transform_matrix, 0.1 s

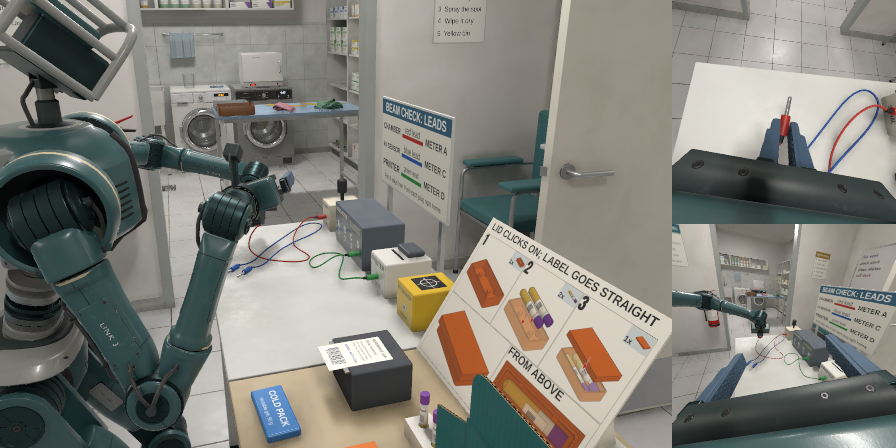R 370 -91 337, 38 92 -7, 89 -34 31, 110. L 456 509 67, 10 57 -81, 99 -17 0, 12. Base. Camera 221 -1064 611, 27 90 -33, 96 -29 -1
right matrix: -0.267 0.888 0.375 0.370 0.180 -0.337 0.924 -0.091 0.947 0.314 -0.070 0.337; gripper: 0.110
left matrix: 0.138 0.986 0.097 0.456 0.802 -0.168 0.572 0.509 0.581 -0.002 -0.814 0.067; gripper: 0.012
base: 0.000 0.000 0.000

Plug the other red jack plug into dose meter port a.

left matrix: 0.353 0.901 0.251 0.482 0.736 -0.433 0.520 0.489 0.578 0.002 -0.816 0.071; gripper: 0.000
